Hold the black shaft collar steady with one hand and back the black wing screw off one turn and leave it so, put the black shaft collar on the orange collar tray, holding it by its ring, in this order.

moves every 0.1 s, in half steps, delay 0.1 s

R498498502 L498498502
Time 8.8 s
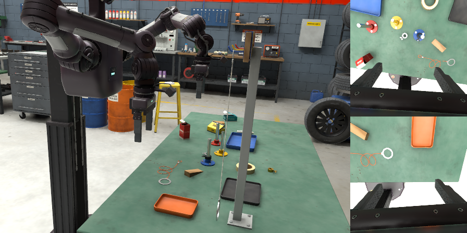C516 R482585486500600500481500402110e415493464 L533566566500600500481500402110e498487632

B501501497
B502503488
B505506475
B507509463
B509512453
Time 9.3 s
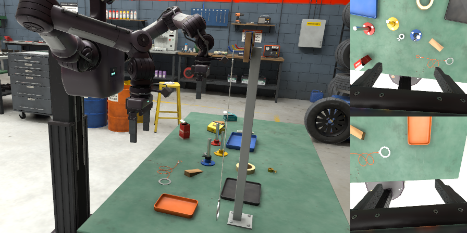C516 R477585483500600500474500403110e408493466 L534566559500600500474500403110e503487628

L499500504 B511514444
B513515436
B514516430
B515517427
B516518425
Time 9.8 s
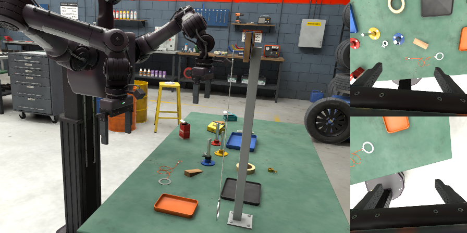C516 R458585475500600500451500413110e387493476 L532566535500600500451500413110e519487609

B515518425
B514517428
B514516433
B512514440
B510512448
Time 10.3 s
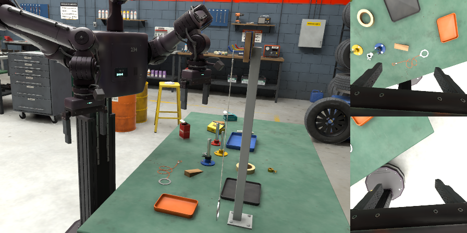C516 R436585473500600500430500429110e367493493 L523566511500600500430500429110e530487586

B508510458
B506508469
B504505480
hold
hold
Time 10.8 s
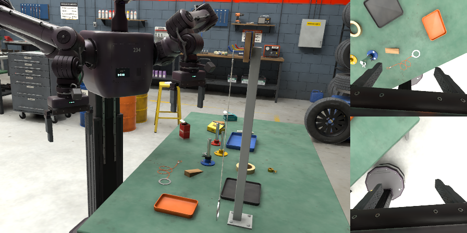C516 R427585474500600500423500437110e361493501 L518566503500600500422500437110e532487576

hold
hold
hold
L501500504
hold
hold
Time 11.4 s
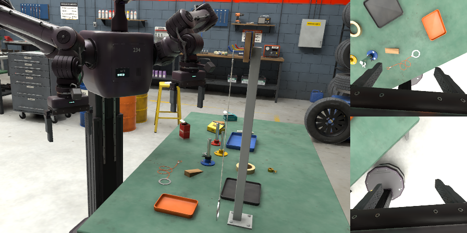C516 R427585473500600500423500437110e361493500 L518566503500600500423500437110e532487576

hold
R512506498499500492460 L505502507500510502460e494494501
R525516493497500482460 L512506512500520502460e495488507
R542530484494498469460 L519512517501534506460e504492509
R561540479492498457500 L524518522501548508500
R573546475489500451500 L531522525502556510460
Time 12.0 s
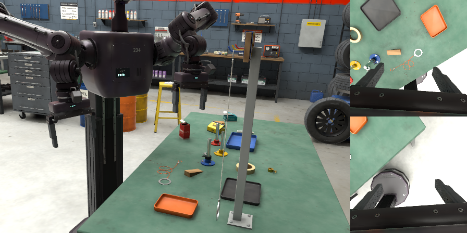C516 R434590471518598498424512436102e354506500 L521568505497600501411498454088e534485579

R579546476487502450460e463602507 L534524528502562510470
R587544476485506448460 L536528532500566512500
R600540478484508444460 L539530538501572514500
R607538483482512446460 L542534541499576514500
R606536491483516450469 L542536541495578517500e528522511
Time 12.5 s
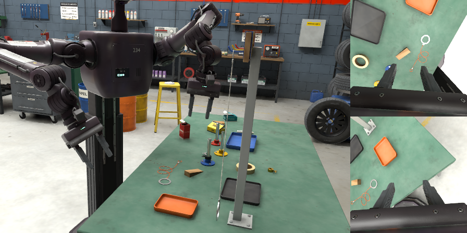C516 R462604463565574483436542436037e349533501 L532577514487599508404486523050e539486584

R606530501486520456500 L538536544493578519500e535530512
R606526513487522462500 L537538548493578519500e533530512
R604522526490522467500 L534538551492578522500e531532513
R600520539493522473500 L532536553488576523500e531534517
R597514552494520479500 L532536553486574523500e528530519
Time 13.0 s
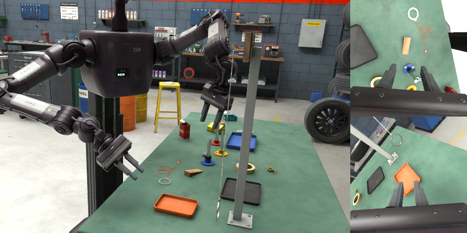C516 R488611466580548465441556442021e360572511 L541587525476596513443475578050e549494590

R591510563497518484500 L530538556484574525500e526530520
R584506572500514488500 L526538556480574526500e526532522
R579504577503512491500 L525538559478574526500e524530522
R572502585503510493500 L522534555480568524500e520526519
R565498590503508495500 L517528548482556522500
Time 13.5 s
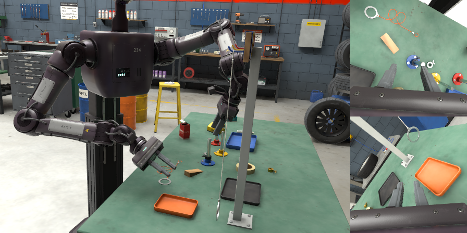C516 R514614487579538453440564451021e380593524 L549599542463591518519488597050e556502597

R557494593504506499500 L511520537485544517500e510518508
R552490598504502501500 L505514526488530512500e507516507
R547492601504500501500 L503508516493516505500e504510499
R541496602504500501500 L499502506498506500500
R533500606503498504500 L496498501
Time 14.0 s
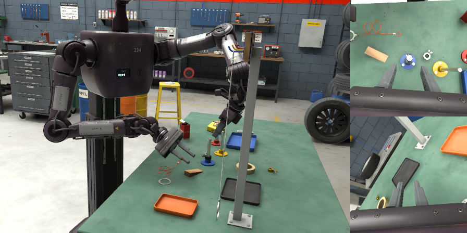C516 R527613511578540452439565455021e399601537 L552602548459589519543500590050e558504600

R526506609503494506500e549510544 L496498501
R520512610503492506500e540506542
R516516609503492504500e532504545
R511516604501492504500e526502544
R508514590501492504500e523500538
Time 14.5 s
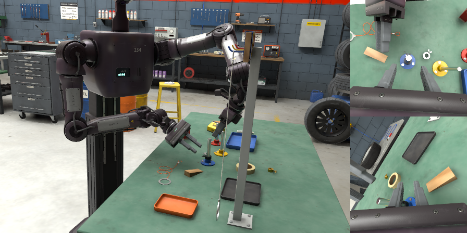C516 R534616542579545458439564453021e409603550 L551602548459589519543500590050e558504600

R505512570503494504500
R503508548500496502500
R501504526500498502500
hold
hold
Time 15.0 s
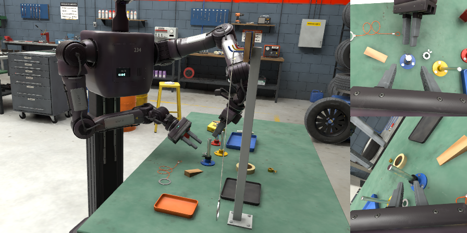C516 R535619556579547461439562451021e411602556 L551602548459589519543500590050e558504600

hold
hold
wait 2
R496496501 L494496501
hold
R496498501
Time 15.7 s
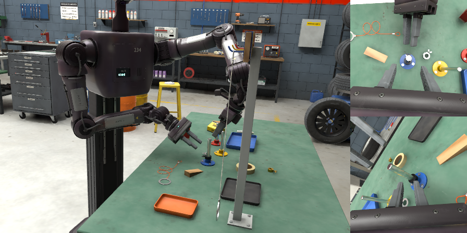C516 R535618556579547462439562451021e411602556 L551602548459589519543500590050e558504600

hold
hold
R498502500 L496508503500500500490
R500508498 L492522503
R502516498 L489540504500502500500
R504522497500500498500 L487554504e508542490
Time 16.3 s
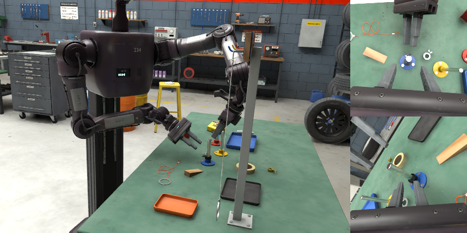C516 R535621556579547461439562451021e411602556 L550607549459589520544500590047e559507599

R506524497 L483564507500502500500e508548490
R506524497 L483566509e506552491
R506524497500502500500 L483560509e508550497
R507522495 L483552507500502500500e505546495
R511516494 L485540507e501530492
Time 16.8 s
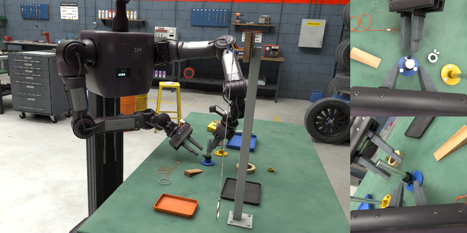C516 R538627555579547461439562451021e412602556 L546623550459589521545500589040e561520598

R511510492 L487528504
R507504495 L490516502
R504502499 L492510503
L496502503
R498500500
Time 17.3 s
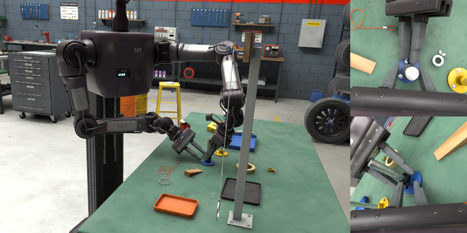C516 R540629553579547461439562451021e414602556 L544630551459589521546500589040e561523598

L498498500500500498460
hold
hold
hold
hold
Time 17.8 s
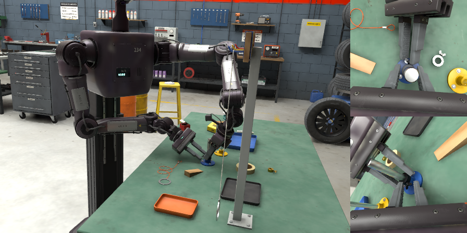C516 R540630553579547461439562451021e414602556 L544630551460589521546500589027e561523598

hold
hold
hold
hold
R500498500500500500479
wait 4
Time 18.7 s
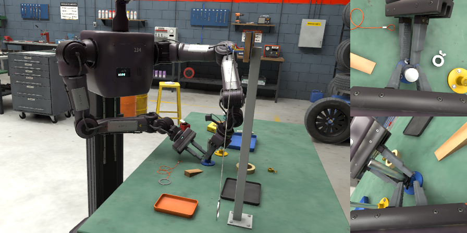C516 R541630553579547461439562451016e414602556 L544630551460589521546500589027e561523598

hold
R498500498498498500500
R502500498489492506500
R502500498474486513500
R504500499455474522500e522498462
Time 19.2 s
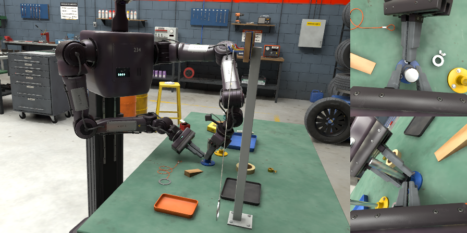C516 R540629553579546461439554442002e414602554 L544630551460589521546500589027e561523598

R504500499441464531500
R504500497435460534500
R504502497439464531500
R504502497461478519500
hold
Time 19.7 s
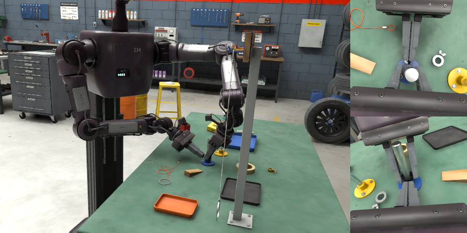C516 R540629554579547461454503411001e419601543 L544630551460589521546500589027e561523598

hold
R504502497500500500510
R504502497500500500509
hold
hold
hold
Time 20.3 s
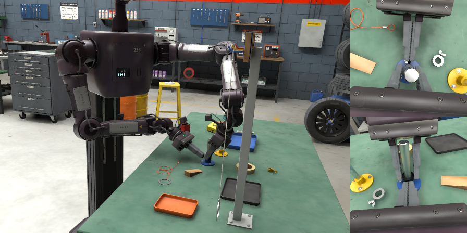C516 R540630553579547461455500411009e419601543 L544630551460589521546500589027e561523598

R502498498
R496496501496498501500
R496498501483490509500
R498498500467480518500e517490471
R498498500446468528500
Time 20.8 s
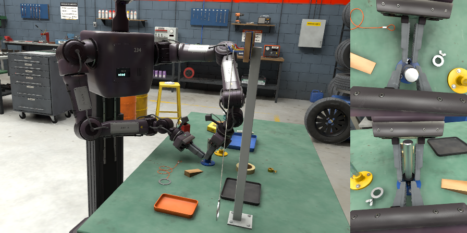C516 R541630553579547461463485408009e421600540 L544630551460589521546500589027e561523598

R498500500429458535500
R498498500422454539500
R498498500422452539500e539470446
R498498500422452540500
R498498500420454541500
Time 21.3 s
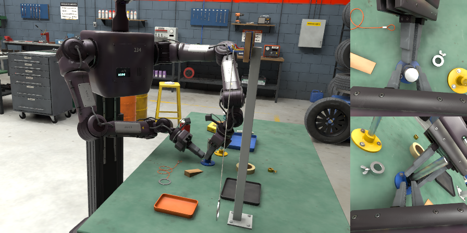C516 R540630553579547461517422440010e431592526 L544630551460589521546500589027e561523598

R498498500422454539500
R500498500426456538500
R500498500439464531500
R500498500455474522500e528470475
R500498500475486511500
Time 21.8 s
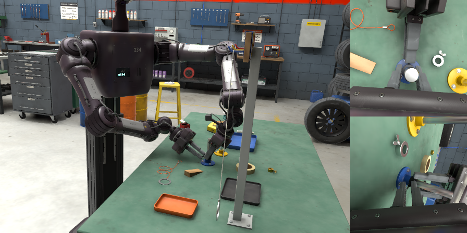C516 R540630553579547460554416508010e441583517 L544630551460589521546500589027e561523598

hold
hold
R498498502483490509500
R498498502463476519500
R500498502442464529500
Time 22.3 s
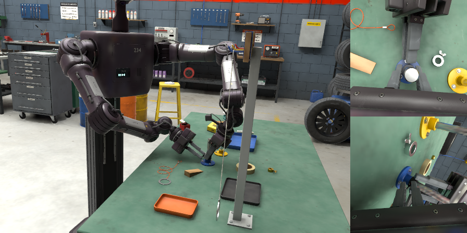C516 R540630553579547461560428535010e444579515 L544630551460589521546500589027e561523598

R500498502426454538500
R498498502416450542500
R498498502414450544500
R498500502416450544500
R498498500416450544500
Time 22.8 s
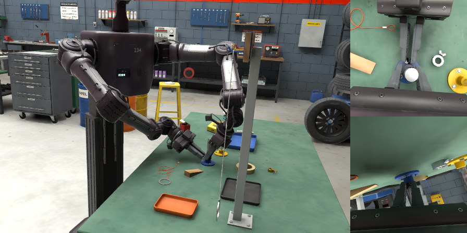C516 R541630553579547460546497589009e453565509 L544630551460589521546500589027e561523598

R498498500416450542500
R496498501416450542500 L498498500500500500500
R496498501416450544500
R498498500416450544500
R498498500416450544500
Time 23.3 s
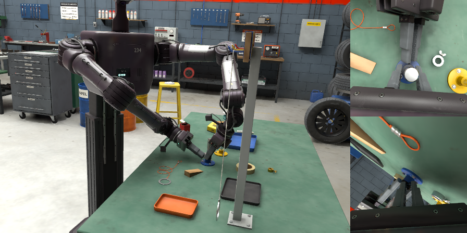C516 R540630553579546461489575565010e459555509 L544630551459589521545500589027e561523598

R498498500416452544500
R500498500416452542500e517482513
R500498500420452541500
R500498500435460534500
R500498500453474523510
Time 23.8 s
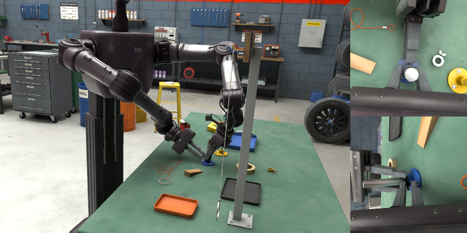C516 R540630553579547461444582485010e464549513 L544630551459589521546500589027e561523598

R498498500481490509500
R496498503506502497500
R491494506515508491500
R481490509513508494500
R474486513509506496500
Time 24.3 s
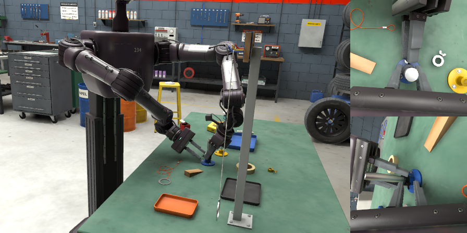C516 R539629554579547461444581483020e463549512 L544630551459589521546500589027e561523598

R472482513
R481488509
R492496503
hold
hold
R489494498 L498494500
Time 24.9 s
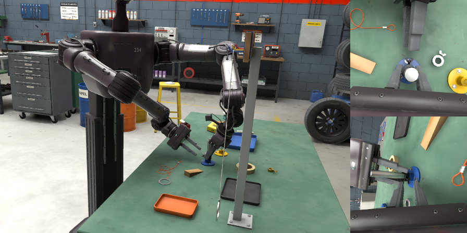C516 R535626556579547461444581485020e462551511 L544630551459589521546500589027e561523598

R481490493 L498488500
R467482488 L498474500
R456474483 L498462500
R450470483 L498448500
R446468481 L498436500
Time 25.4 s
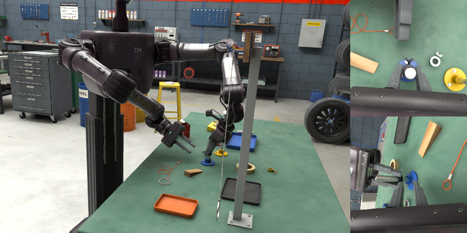C516 R526621552579547461444581485020e457549504 L544622551459589521546500589027e561519600

R444468480 L498428500
R444470480 L498428500
R448470481 L495432495500496498500
R454472482 L492438487501488496500
R465480486e482478477 L482452469500472490500
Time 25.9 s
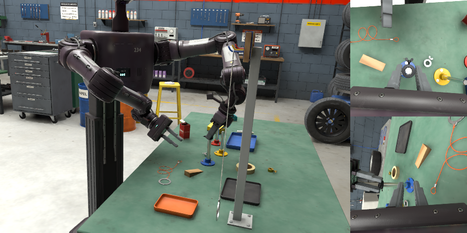C516 R512613547579547461444581485020e447546494 L544604550460590519541499591027e561510605

R476488492e492480487 L473472452503458485500
R489494496e495492495 L470486436503446483500
R496498499e498498498 L467494429501436482500
Re500498498 L464496425499432482500
L462496426497430484500
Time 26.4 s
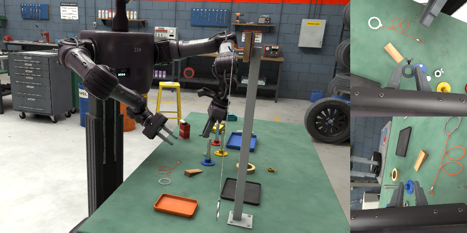C516 R509611546579547461444581485020e446544492 L535600530471596500482495598027e561512603

L462496426496430489500e496512476
L464494425492430491500e490508469
L466494425491430494500
L466496425491428497500
L466494425490428500500
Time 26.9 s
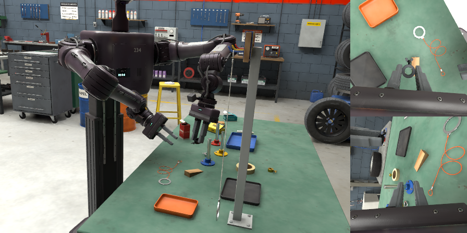C516 R509611546579547461444582485020e446544492 L527599511483596480429503570027e559516595

L464494425486430502500
L465494427483432505500
L466494427483432507500e478516457
L469502428483438509500
L469512428483448509500
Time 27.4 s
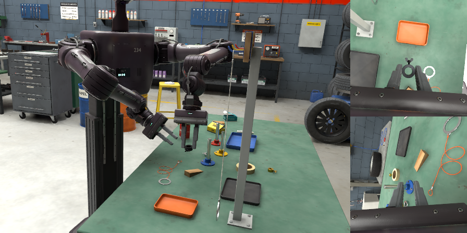C516 R509611546579547461444582485020e446544492 L519598490498592460401504513027e553522583

L473536432489466506500
L478554433492482503500
L483566438
L484566446498498500500e453536456
Re502496500 L489552461e459526463
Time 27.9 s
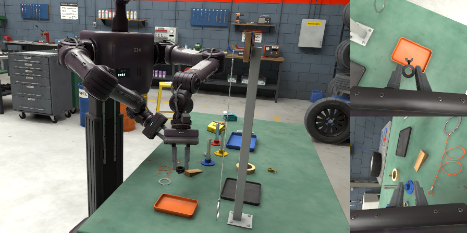C516 R509611545579547461444582485020e446543492 L513613472503589455400500494027e542532569

L494532477
L496516491
hold
hold
hold
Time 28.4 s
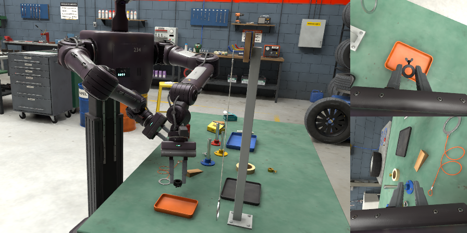C516 R509611545579547461444582485020e446544492 L512618468503589454400500495027e538534566

hold
L500498502
L502498502
R501500504
L501498504
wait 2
